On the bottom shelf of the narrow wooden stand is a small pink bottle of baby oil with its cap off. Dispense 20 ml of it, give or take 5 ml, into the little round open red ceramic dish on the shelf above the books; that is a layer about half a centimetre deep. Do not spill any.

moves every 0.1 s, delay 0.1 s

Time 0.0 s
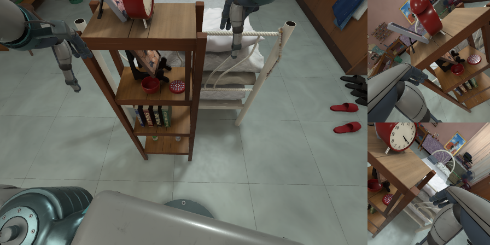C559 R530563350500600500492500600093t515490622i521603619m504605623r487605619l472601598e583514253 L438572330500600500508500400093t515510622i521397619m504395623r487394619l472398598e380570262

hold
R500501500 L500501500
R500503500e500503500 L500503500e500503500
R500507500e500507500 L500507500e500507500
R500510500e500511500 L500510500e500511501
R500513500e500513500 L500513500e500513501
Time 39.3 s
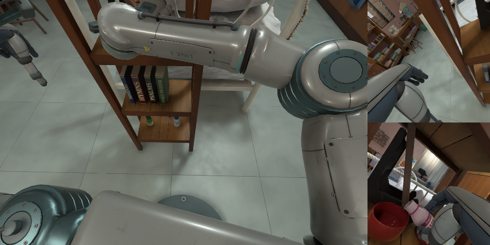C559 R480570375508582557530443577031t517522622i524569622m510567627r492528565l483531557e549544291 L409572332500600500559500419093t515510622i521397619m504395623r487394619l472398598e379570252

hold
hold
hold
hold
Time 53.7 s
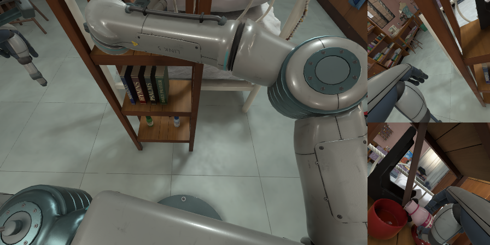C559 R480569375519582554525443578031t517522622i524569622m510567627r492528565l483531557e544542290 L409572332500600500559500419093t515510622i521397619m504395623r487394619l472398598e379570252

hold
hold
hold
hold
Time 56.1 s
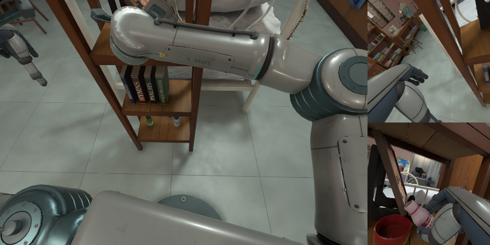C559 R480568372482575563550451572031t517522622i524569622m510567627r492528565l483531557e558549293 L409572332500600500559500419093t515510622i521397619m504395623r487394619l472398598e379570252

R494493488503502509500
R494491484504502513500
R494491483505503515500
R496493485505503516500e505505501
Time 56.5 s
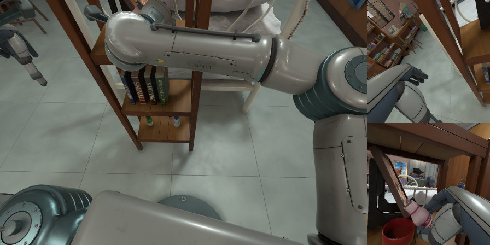C559 R477565366472567568561457567031t517522622i524569622m510567627r492528565l483531557e559548292 L409572332500600500559500419093t515510622i521397619m504395623r487394619l472398598e379570252

R497495486505502517500
R498498488505502517500
R499498490505503517500
R499500491505503516500
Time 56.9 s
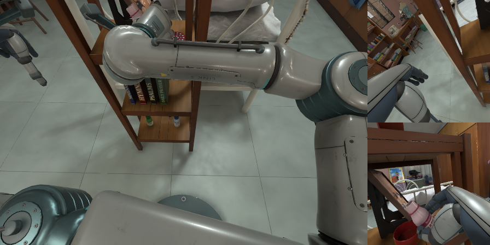C559 R475562361459552574573470562031t517522622i524569622m510567627r492528565l483531557e561551293 L409572332500600500559500419093t515510622i521397619m504395623r487394619l472398598e379570252

R500501491506503516500
R501503490506504517500
R502505489505504517500
R502508488506505515500e499506502
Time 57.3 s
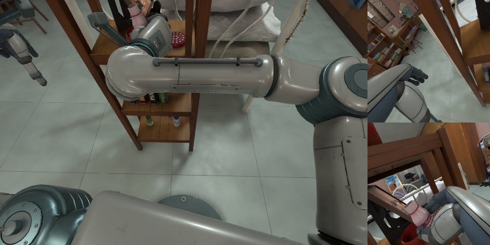C559 R476563357452534581582485556031t517522622i524569622m510568627r492528565l483531557e563553294 L409572332500600500559500419093t515510622i521397619m504395623r487394619l472398598e379570252

R503513486506508514500e493503502
R505520482505511512500
R506525481504512508500
R506525486503512505500
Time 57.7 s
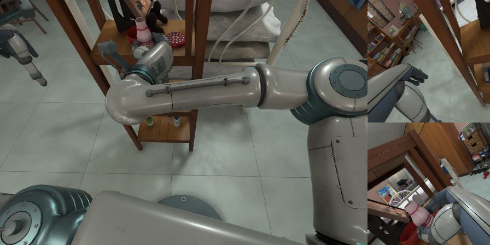C559 R478571350459519589591496542031t517522622i524569622m510568627r492528565l483531557e558552294 L409572332500600500559500419093t515510622i521397619m504395623r487394619l472398598e379570252

R506521492502510503500
R504512496
R501504499500502500500
hold
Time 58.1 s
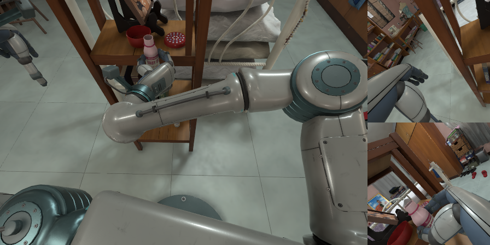C559 R480576347467516593594498534031t517522622i524569622m510568627r492528565l483531557e553550293 L409572332500600500559500419093t515510622i521397619m504395623r487394619l472398598e379570252

R500500500500500500500
hold
hold
R500502500 L500501500
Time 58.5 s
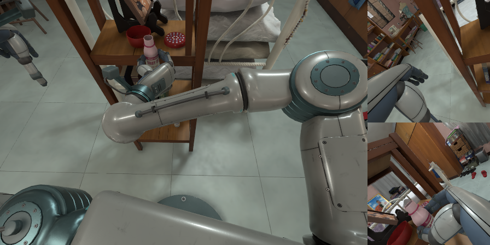C559 R480576347467516593594498534031t517522622i524569622m510568627r492528565l483531557e553550293 L409572332500600500559500419093t515510622i521397619m504395623r487394619l472398598e379570252

R500505500e500506500 L500504500e500502498
R499508500e500510500 L500508500e500506498
R500510500e500512500 L500511500e500512500
R500513500e500514500 L500514500e500515500
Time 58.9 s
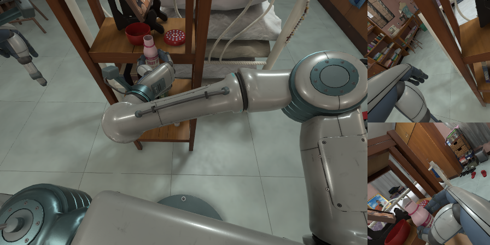C559 R480576347467516593594498534031t517522622i524569622m510568627r492528565l483531557e553550293 L409572332500600500559500419093t515510622i521397619m504395623r487394619l472398598e379569252

R500517500e500518500 L500517500e500518500
R500520500e500521500 L500520500e500521500
R500522500e500522500 L500522500e500522499
R500525500e499523500 L500525500e500523498
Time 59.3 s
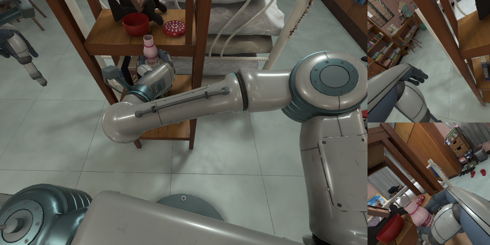C559 R480576347467516593594498534031t517522622i524569622m510568627r492528565l483531557e553550293 L409572332500600500559500419093t515510622i521397619m504395623r487394619l472398598e379569251

R500527500e499524501 L500528500e500524497
R500525500e499523501 L500525500e500523498
R500520500e500520500 L500520500e500520499
R500519500e500519500 L500519499e500520500
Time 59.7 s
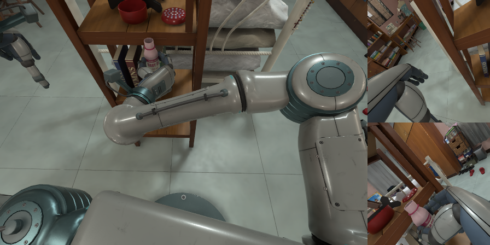C559 R480578347467516593594498534031t517522622i524569622m510568627r492528565l483531557e552551294 L409574332500600500559500419093t515510622i521397619m504395623r487394619l472398598e379570251

R500518500e500519500 L500519499e500519500
R500519500e500519500 L500519500e500519500
R500519500e500519500 L500519500e500519501
R500518500e500518500 L500518500e500519500
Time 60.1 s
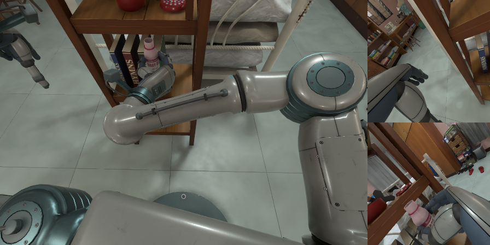C559 R480578347467516593594498534031t517522622i524569622m510568627r492528565l483531557e552551294 L409574332500600500559500419093t515510622i521397619m504395623r487394619l472398598e379570251

R500518500e500518500 L500518500e500518500
R500519500e500519500 L500519500e500518500
R500519500e500519500 L500519500e500519500
R500519500e500519500 L500519500e500519500
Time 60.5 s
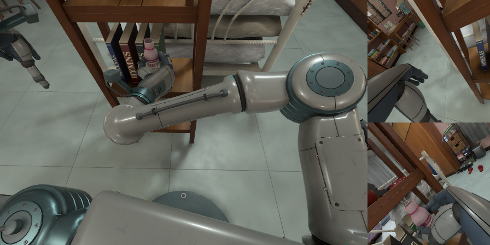C559 R480578347467516593594498534031t517522622i524569622m510568627r492528565l483531557e552551294 L409574332500600500559500419093t515510622i521397619m504395623r487394619l472398598e379570251

R500519500e500519500 L500519500e500519500
R500519500e500519500 L500519500e500519500
R500517500e500518500 L500517500e500518501
R500517500e500517500 L500517500e500518500
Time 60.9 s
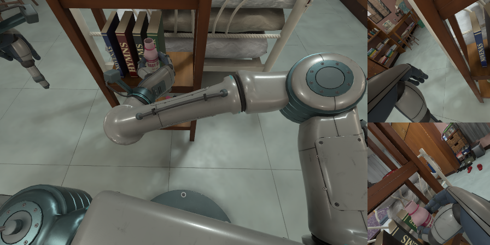C559 R480578347467516593594498534031t517522622i524569622m510568627r492528565l483531557e552551294 L409574332500600500559500419093t515510622i521397619m504395623r487394619l472398598e379570251

R500517500e500517500 L500517500e500517500
R500516500e500517500 L500517500e500517500
R500517500e500517500 L500517500e500517500
R500517500e500517500 L500517500e500517500
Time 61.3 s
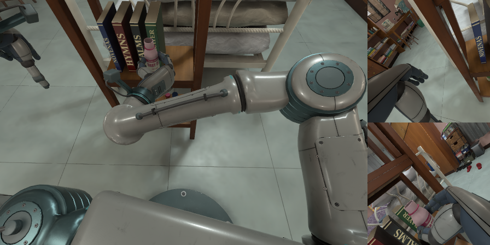C559 R480578348467516593594498534031t517522622i524569622m510568627r492528565l483531557e552551294 L409574332500600500559500419093t515510622i521397619m504395623r487394619l472398598e379570251

R500518500e500518500 L500518500e500517499
R500518500e500518500 L500518500e500518499
R500517500e500518500 L500517500e500518501
R500517500e500518500 L500518500e500518501
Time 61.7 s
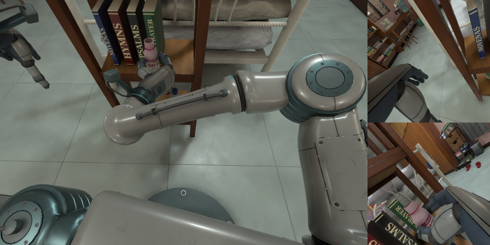C559 R480578347467516593594498534031t517522622i524569622m510568627r492528565l483531557e552551294 L409574332500600500559500419093t515510622i521397619m504395623r487394619l472398598e379570251

R501518500e500518500 L500518500e500518500
R501518500e500518500 L500518500e500518500
R500518500e500518500 L500518500e500518500
R500517500e500517500 L500517500e500518500
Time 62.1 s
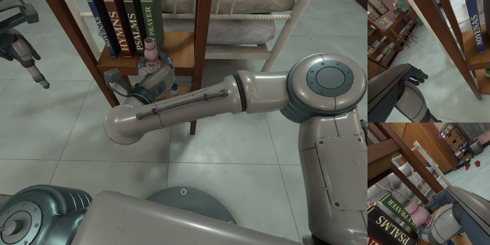C559 R480578348467516593594498534031t517522622i524569622m510568627r492528565l483531557e552551294 L409574332500600500559500419093t515510622i521397619m504395623r487394619l472398598e379570251

R500517500e500517500 L500517500e500517500
R500517500e500517500 L500517500e500517500
R500517499e500517499 L500517500e500517500
R500520499e499520500 L500520500e500520500
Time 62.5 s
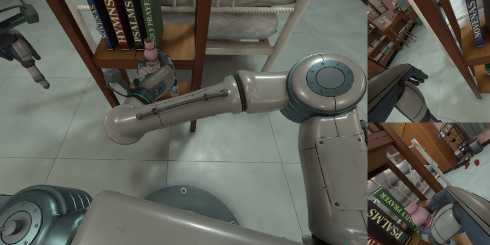C559 R480578347467516593594498534031t517522622i524569622m510568627r492528565l483531557e552551294 L409574332500600500559500419093t515510622i521397619m504395623r487394619l472398598e379570251

R500518500e500519500 L500519500e500520500
R500519501e500519500 L500518500e500519500
R500519500e500519500 L500519500e500519500
R500519500e500519500 L500520500e500519500
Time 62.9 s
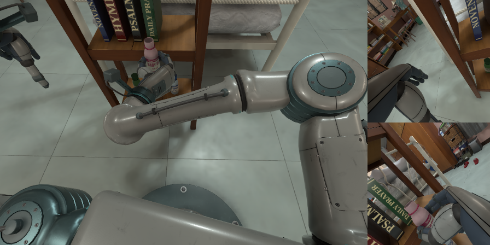C559 R480578347467516593594498534031t517522622i524569622m510568627r492528565l483531557e552551294 L409574332500600500559500419093t515510622i521397619m504395623r487394619l472398598e379570251

R500518500e500518500 L500518500e500519500
R500517500e500518500 L500517500e500518500
R500517500e500518500 L500517500e500518500
R500515500e500517500 L500516500e500518501
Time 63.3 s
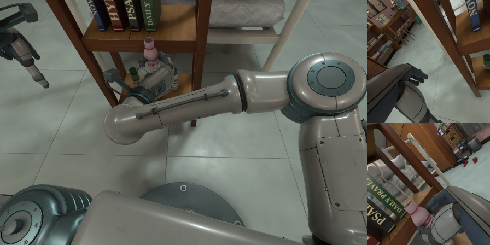C559 R480578347467516593594498534031t517522622i524569622m510568627r492528565l483531557e552551294 L409573332500600500559500419093t515510622i521397619m504395623r487394619l472398598e379570251

R500513500e500516499 L500513500e500516502
R500510500e500512499 L500509500e500512502
R500506500e500508500 L500506500e500508501
hold
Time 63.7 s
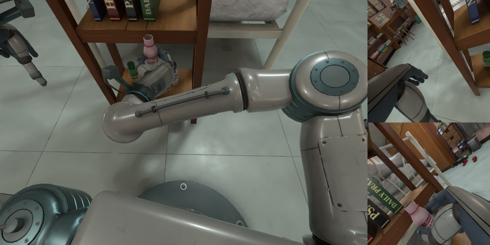C559 R480576348467516593594498534031t517522622i524569622m510568627r492528565l483531557e553550293 L409572332500600500559500419093t515510622i521397619m504395623r487394619l472398598e379569252

hold
L500501500
hold
hold
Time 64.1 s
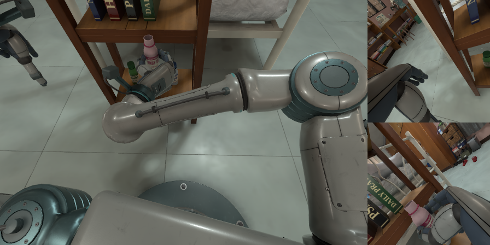C559 R480576348467516593594498534031t517522622i524569622m510568627r492528565l483531557e553550294 L409572332500600500559500419093t515510622i521397619m504395623r487394619l472398598e379569252

hold
R500504500e499503500 L500504500e500504500
R500510500e499510500 L500510500e500510500
R500518500e499517500 L500518500e500517499
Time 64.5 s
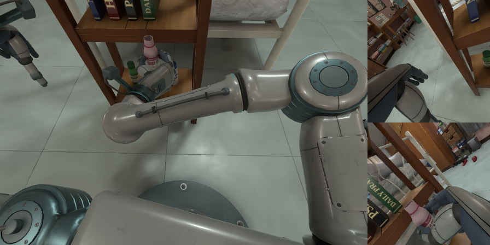C559 R480577348467516593594498534031t517522622i524569622m510568627r492528565l483531557e553550294 L409572332500600500559500419093t515510622i521397619m504395623r487394619l472398598e379570252

R500524500e499521500 L500524500e500521497
R500525500e499523500 L500525500e500522497
R500523500e500523500 L500523500e500523499
R500523500e500523500 L500523500e500523500
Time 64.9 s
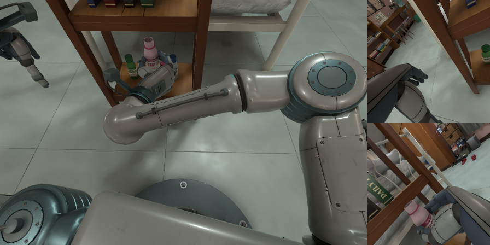C559 R480578347467516593594498534031t517522622i524569622m510568627r492528565l483531557e552551294 L409573332500600500559500419093t515510622i521397619m504395623r487394619l472398598e379569251

R500523500e500523500 L500524500e500523500
R500521500e500522500 L500522500e500522500
R500520500e500521500 L500520500e500522501
R500517500e501519500 L500516500e500520503
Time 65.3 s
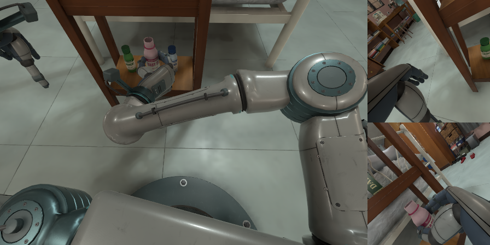C559 R480578347467516593594498534031t517522622i524569622m510568627r492528565l483531557e552551294 L409573332500600500559500419093t515510622i521397619m504395623r487394619l472398598e379570251

R500510500e501513499 L500509500e500514503
Re501505499
hold
hold
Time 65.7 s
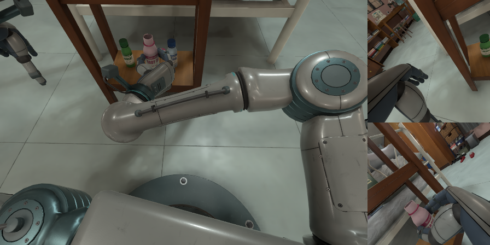C559 R480575347467516593594498534031t517522622i524569622m510568627r492528565l483531557e553550293 L409571332500600500559500419093t515510622i521397619m504395623r487394619l472398598e379569252

hold
hold
R501500513
R502499528500501499500
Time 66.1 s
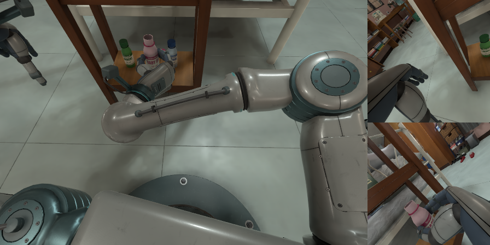C559 R480576350467516593594498534031t517522622i524569622m510568627r492528565l483531557e553551294 L409571332500600500559500419093t515510622i521397619m504395623r487394619l472398598e379569252

R503499540 L500501500
R503499547501501499500
R505499550502502500500e497528506
R506498551504502500500
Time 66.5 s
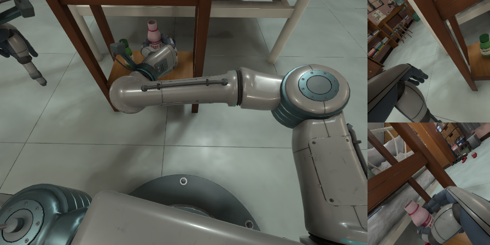C559 R482575369470515594595496531031t517522622i524569622m510568627r492528565l483531557e553561296 L409572332500600500559500419093t515510622i521397619m504395623r487394619l472398598e379569252

R510498549506502500500
R514497546508502500500
R517500538506503500500
R519504530503503500500
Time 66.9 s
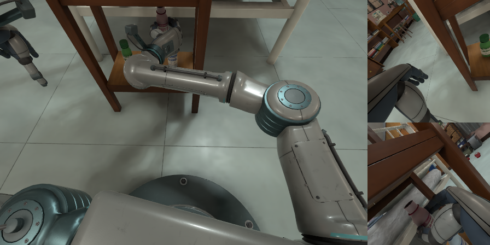C559 R487575389474507596596493526031t517522622i524569622m510568627r492528565l483531557e549569297 L409572332500600500559500419093t515510622i521397619m504395623r487394619l472398598e379569251

R518506523501503500500
R518508519500504500500
R518511515499504501500
R519513514498504501500
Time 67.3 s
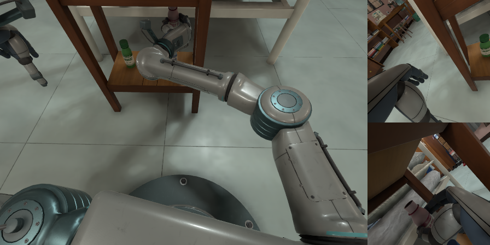C559 R496579398479507598598494521031t517522622i524569622m510568627r492528565l483531557e549572297 L409572332500600500559500419093t515510622i521397619m504395623r487394619l472398598e379569251

R519515512497505501500
R518518508497504501500e501511501
R515518505497503501500e504512500
R513517504497503501500
